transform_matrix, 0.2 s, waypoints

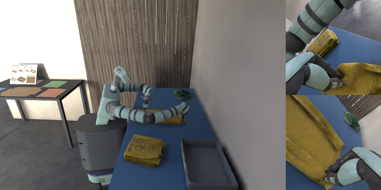R 699 -269 44, 4 -3 -100, 39 92 -1, 0, tips 11 32 105, 18 40 105, 3 41 106. L 388 -203 106, -1 -5 -100, 29 95 -5, 0, tips 12 -31 105, 18 -41 105, 3 -40 105. Base. Camera 202 -1407 848, 13 90 -42, 99 -15 -2
right matrix: -0.920 0.389 0.043 0.699 0.388 0.921 -0.029 -0.269 -0.051 -0.010 -0.999 0.044; gripper: 0.000; thumb: 0.011 0.032 0.105; index: 0.018 0.040 0.105; middle: 0.003 0.041 0.106
left matrix: -0.956 0.293 -0.010 0.388 0.293 0.954 -0.054 -0.203 -0.006 -0.055 -0.998 0.106; gripper: 0.000; thumb: 0.012 -0.031 0.105; index: 0.018 -0.041 0.105; middle: 0.003 -0.040 0.105
base: 0.000 0.000 0.000

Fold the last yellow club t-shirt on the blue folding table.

right matrix: -0.919 0.392 0.040 0.700 0.390 0.919 -0.048 -0.263 -0.055 -0.028 -0.998 0.049; thumb: 0.018 0.070 0.082; index: 0.015 0.016 0.090; middle: 0.005 0.026 0.097
left matrix: -0.956 0.294 -0.012 0.393 0.294 0.954 -0.058 -0.182 -0.005 -0.059 -0.998 0.123; thumb: 0.018 -0.071 0.082; index: 0.014 -0.016 0.089; middle: 0.005 -0.027 0.097
base: 0.000 0.000 -0.001
